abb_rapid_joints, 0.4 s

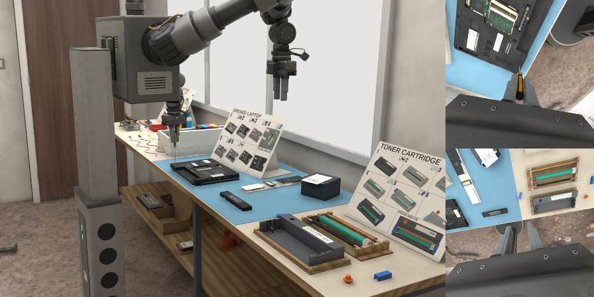R joints 128 40 -124 123 -69 20 -12, 450 -290 1242, 0 0 -100, -1 -100 0, 30. L joints 80 65 -119 115 -57 -18 -126, 364 427 959, 0 0 -100, -99 -15 0, 14. Torso joints 931. Base. Camera -498 -1609 1457, 47 85 -24, 88 -48 0
T_ROB_R: MoveAbsJ [128.2,40.1,-123.6,122.9,-68.6,19.8,-11.7], vmax, fine, tool0;
T_ROB_R: g_MoveTo 29.9;
T_ROB_L: MoveAbsJ [80.5,64.7,-118.6,114.7,-56.6,-18.5,-125.7], vmax, fine, tool0;
T_ROB_L: g_MoveTo 13.6;
Set_torso [931.4];
Set_base [0.0,0.0,0.0];

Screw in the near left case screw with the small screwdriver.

T_ROB_R: MoveAbsJ [128.1,40.1,-123.7,122.8,-68.5,19.7,-11.8], vmax, fine, tool0;
T_ROB_L: MoveAbsJ [78.6,64.8,-116.2,114.8,-57.7,-19.1,-71.0], vmax, fine, tool0;
T_ROB_L: g_MoveTo 0.0;
